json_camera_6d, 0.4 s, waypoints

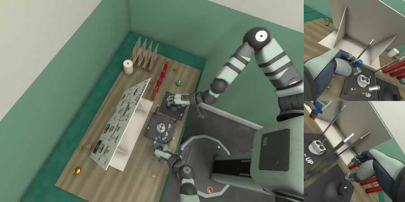R 117 24 826, -31 33 89, -93 -27 -23, 40, tips 13 13 104, 18 65 105, 3 66 105, -10 66 102. L 38 183 745, -3 -71 70, 96 -21 -17, 8, tips 12 -29 104, 20 -48 106, 6 -50 105, -9 -36 47. Base. Camera 880, 8 -38 -92
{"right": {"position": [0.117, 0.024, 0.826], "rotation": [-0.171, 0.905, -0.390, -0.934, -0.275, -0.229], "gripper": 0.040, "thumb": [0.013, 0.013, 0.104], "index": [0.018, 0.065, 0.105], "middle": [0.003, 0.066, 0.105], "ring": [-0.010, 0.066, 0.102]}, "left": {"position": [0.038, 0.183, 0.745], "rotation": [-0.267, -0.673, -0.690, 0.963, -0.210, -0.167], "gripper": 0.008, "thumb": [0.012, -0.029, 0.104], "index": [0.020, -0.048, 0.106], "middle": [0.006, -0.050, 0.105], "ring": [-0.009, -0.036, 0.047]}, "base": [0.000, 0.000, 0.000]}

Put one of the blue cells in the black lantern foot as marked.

{"right": {"position": [0.117, 0.024, 0.826], "rotation": [-0.171, 0.904, -0.391, -0.934, -0.275, -0.229], "gripper": 0.040, "thumb": [0.013, 0.013, 0.105], "index": [0.018, 0.066, 0.105], "middle": [0.003, 0.066, 0.105], "ring": [-0.010, 0.067, 0.102]}, "left": {"position": [0.053, 0.139, 0.748], "rotation": [0.173, -0.644, -0.745, 0.970, 0.241, 0.017], "gripper": 0.000, "thumb": [0.015, -0.044, 0.099], "index": [0.018, -0.038, 0.102], "middle": [0.005, -0.044, 0.102], "ring": [-0.009, -0.036, 0.047]}, "base": [0.000, 0.000, 0.000]}
